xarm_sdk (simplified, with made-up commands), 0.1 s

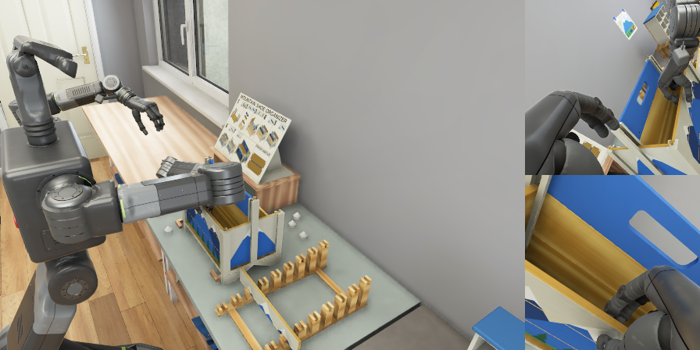R 406 46 981, 2 3 -100, 100 2 2, 7, tips 15 35 124, 23 57 125, 7 57 125, -9 40 60, -20 38 55. L 344 353 1181, 24 -36 -90, -49 76 -43, 60, tips 15 -9 124, 24 -84 125, 6 -84 125, -10 -40 66, -21 -39 60. Base. Camera -3 -944 1719, 48 73 -49, 85 -53 4
right.set_servo_cartesian([405.6, 45.7, 981.2, 178.9, -1.6, 91.1])
right.set_gripper_position(66)
right.move_thumb(15.0, 34.7, 123.7)
right.move_index(22.8, 57.1, 125.3)
right.move_middle(6.6, 57.1, 124.8)
right.move_ring(-9.4, 40.0, 59.6)
right.move_little(-20.5, 38.0, 55.1)
left.set_servo_cartesian([343.6, 352.9, 1181.2, -154.6, 0.2, -147.1])
left.set_gripper_position(531)
left.move_thumb(15.0, -9.1, 124.2)
left.move_index(23.9, -84.0, 125.3)
left.move_middle(6.2, -83.9, 125.0)
left.move_ring(-9.5, -40.0, 66.4)
left.move_little(-21.3, -39.1, 59.7)
base.move(0.0, 0.0, 0.0)

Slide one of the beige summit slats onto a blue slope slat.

right.set_servo_cartesian([404.8, 45.7, 981.5, 178.9, -1.6, 91.1])
right.set_gripper_position(100)
right.move_thumb(15.0, 32.7, 123.7)
right.move_index(22.8, 60.1, 125.3)
right.move_middle(6.6, 60.1, 124.8)
right.move_ring(-9.5, 40.1, 59.2)
right.move_little(-19.9, 38.4, 55.1)
left.set_servo_cartesian([356.9, 349.7, 1178.3, -162.1, 0.1, -142.7])
left.set_gripper_position(526)
left.move_thumb(15.2, -9.6, 124.2)
left.move_index(23.8, -84.2, 125.3)
left.move_middle(6.2, -84.0, 125.0)
left.move_ring(-9.5, -40.0, 66.5)
left.move_little(-20.9, -38.4, 58.9)
base.move(0.0, -0.1, 0.0)
